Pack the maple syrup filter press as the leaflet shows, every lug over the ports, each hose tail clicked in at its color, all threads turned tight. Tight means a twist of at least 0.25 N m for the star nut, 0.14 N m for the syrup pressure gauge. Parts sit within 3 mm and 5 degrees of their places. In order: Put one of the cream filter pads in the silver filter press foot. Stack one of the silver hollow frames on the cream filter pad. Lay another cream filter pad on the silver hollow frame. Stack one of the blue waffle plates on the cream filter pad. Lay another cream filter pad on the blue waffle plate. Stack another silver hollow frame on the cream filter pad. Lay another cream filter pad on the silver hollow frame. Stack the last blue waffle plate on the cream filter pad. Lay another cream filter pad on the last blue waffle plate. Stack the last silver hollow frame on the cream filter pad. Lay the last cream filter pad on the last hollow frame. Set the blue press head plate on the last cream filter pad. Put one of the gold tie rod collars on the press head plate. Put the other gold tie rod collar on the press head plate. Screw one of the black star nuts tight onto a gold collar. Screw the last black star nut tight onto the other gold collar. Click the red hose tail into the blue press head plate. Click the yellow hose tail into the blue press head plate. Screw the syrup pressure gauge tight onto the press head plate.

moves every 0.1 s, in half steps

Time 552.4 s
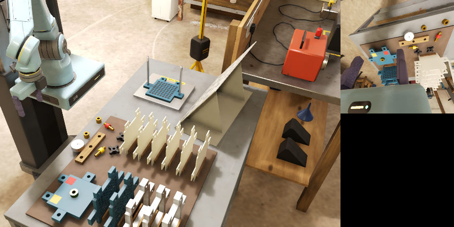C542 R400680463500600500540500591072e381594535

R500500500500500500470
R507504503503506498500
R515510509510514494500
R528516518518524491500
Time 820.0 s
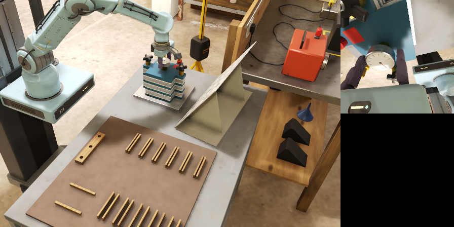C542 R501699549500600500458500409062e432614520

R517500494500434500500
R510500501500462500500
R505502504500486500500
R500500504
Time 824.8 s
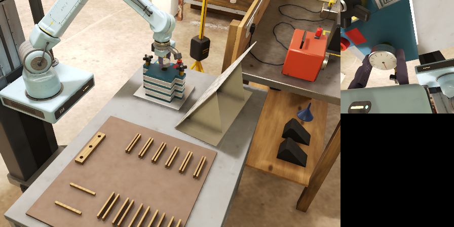C542 R501699551501600500446500416047e431614576

hold
hold
R499502498500500500514
hold
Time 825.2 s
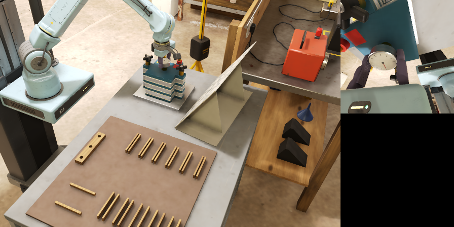C542 R501699550500600500445500416054e431614576

hold
hold
hold
R498500497
R497498492501496502500
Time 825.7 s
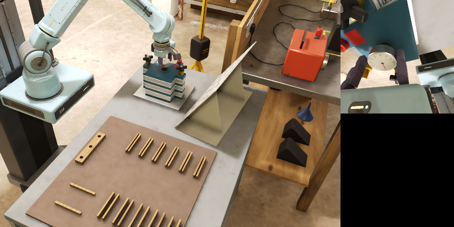C542 R500699550500600500446500416062e431614576

R501498490500478500500e504504500
R509500492500454500500
R518502496498426501500
R526500493500402500500
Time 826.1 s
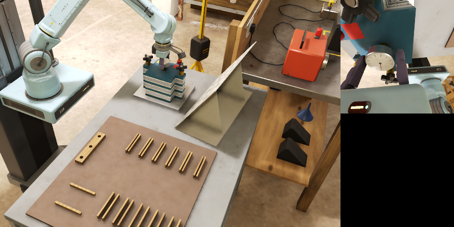C542 R502699548500600500477500403062e432615573

R528500499500390500500
R528498506500388500500
R526500512500388500500
R524500516500388500500
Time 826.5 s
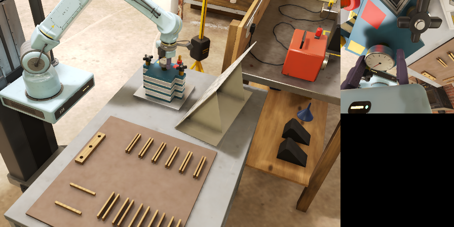C542 R508699549500600500558500418062e435615564

R520500521500388500500
R513500525501388502500
R507500526501388502500
R504500528500388500500
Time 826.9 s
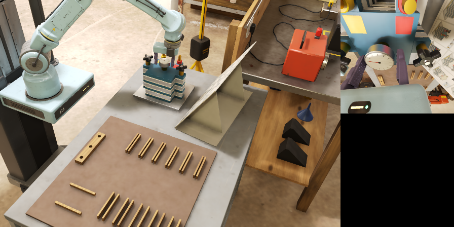C542 R511699554500600500600500492062e437615559

R496500528500388500500
R491500527500390500500
R486500523500388500500
R479500520500390500500
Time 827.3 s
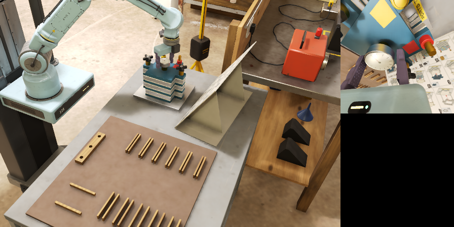C542 R510699560500600500571500570062e436614554

R475500516500390500500
R474500511500388500500
R474500504500388500500
R471500499500388500500
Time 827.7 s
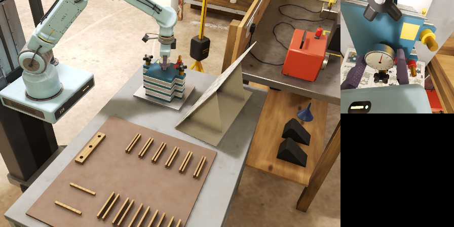C542 R504699563500600500493500600062e433611548

R471500492500390500500
R475500487500392500500
R479500482500394500500
R483498480500394500500
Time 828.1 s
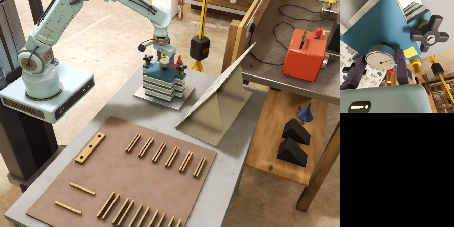C542 R499699560500600500422500562062e430608540

R488500477500394500500
R493500474500398500500
R497500473500400500500
R503500475500398500500
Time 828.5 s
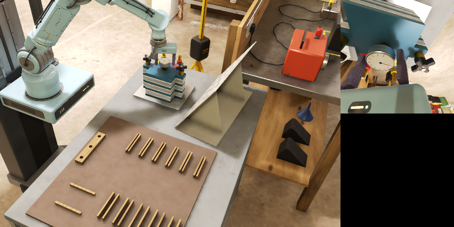C542 R497699554500600500401500487062e428609532

R507500477500408500500
R508500483500426500500
R508500490500448500500
R508500497500476500500
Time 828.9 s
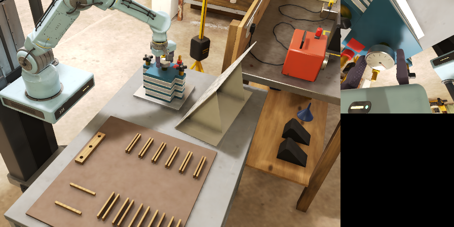C542 R498699551500600500424500434062e429611526

R506502501
hold
hold
hold
R500500500500500500483
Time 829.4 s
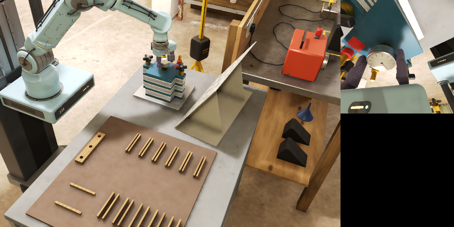C542 R499699551500600500426500433062e430612526

hold
hold
hold
hold
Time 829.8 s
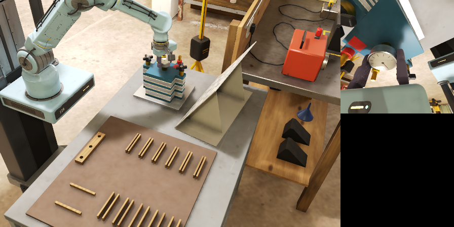C542 R499699551500600500426500433049e430612526

hold
R497500502500516500495
R495500510500556500500
R494500518501588502500
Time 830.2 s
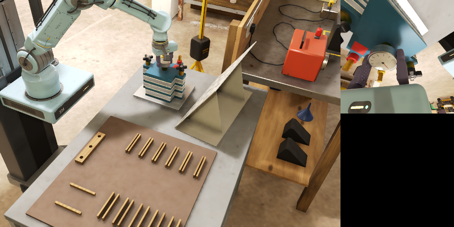C542 R498699553500600500410500456049e430611528

R497500521501600502500
R501500521500602500500
R505500520500602500500
R510500520500604500500
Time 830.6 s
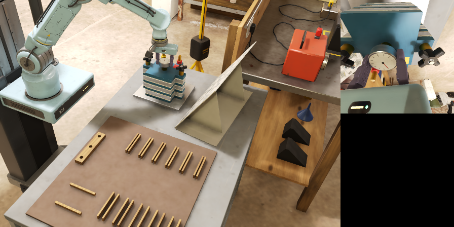C542 R498699557500600500405500532049e429609536

R513500518500606500500
R519500516500608500500
R522500512500610500500
R524500509500608500500
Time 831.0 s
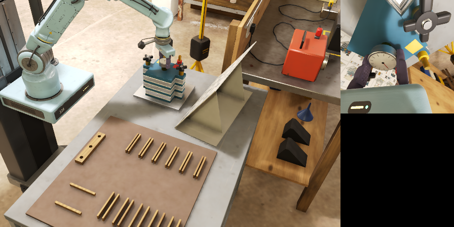C542 R502699561500600500460500591049e431609544

R525500503500610500500
R527500497500614500500
R526500493500614500500
R525500487500618500500
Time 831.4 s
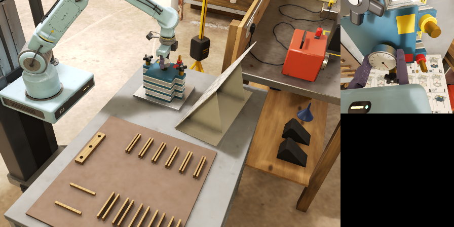C542 R507699561500600500545500589049e434612551

R522500482500616500500
R517500478500614500500
R513500475499614498500
R507500474499616498500
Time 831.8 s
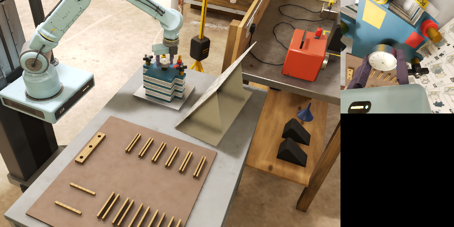C542 R510699557500600500597500523049e436614557

R502500473500616500500
R496500474500618500500
R490500476498616501500e496498519
R485500479498616501500e493498523
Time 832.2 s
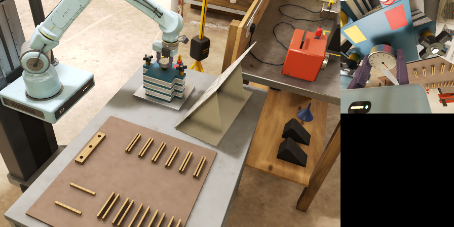C542 R509699552500600501579500438049e436614562

R482500483498616501500
R478500488498616501500
R479500492500606500500
R483500496500582500500
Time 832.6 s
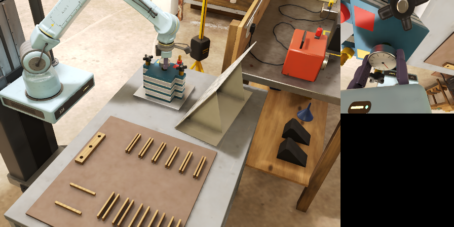C542 R505699549500600500508500400049e434614569

R488500500498558501500
R491500501498540501500
R494500501500530500500
R496500500500522500500
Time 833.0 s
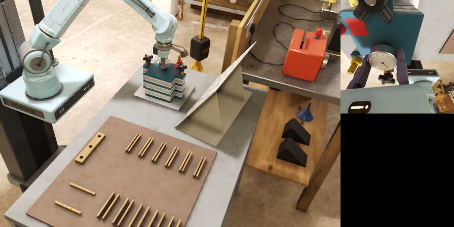C542 R503699549500600500480500402049e433614573

R498500501500514500500
R498500501500508500500
hold
R500500500
hold
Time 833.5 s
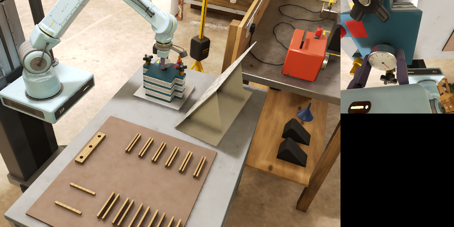C542 R503699550500600500476500403049e432615574

R500500500500502500510
hold
hold
hold
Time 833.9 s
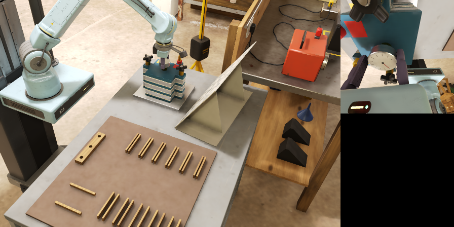C542 R503699549500600500476500403059e432615574

R500492500
R500470496
R496448493
R488438496
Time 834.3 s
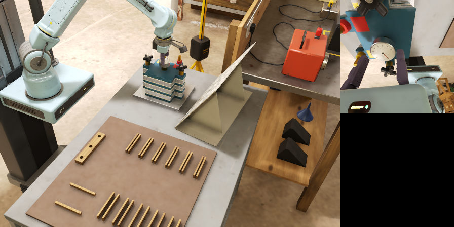C542 R502691549500600500475500403059e430612573

R480434498
R469436500
R460442499
R451450500
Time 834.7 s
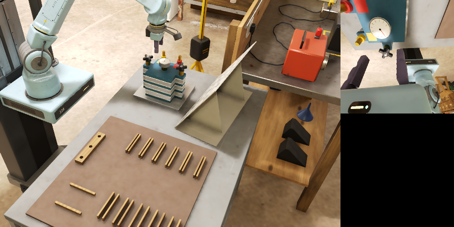C542 R494678548501600500476500403059e420605571

R445454499
R441458499
R448466499
R472482501
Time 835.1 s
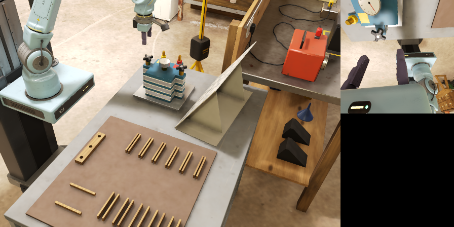C542 R483669548501600500475501403059e407597567

R494496499
R502502499
hold
hold
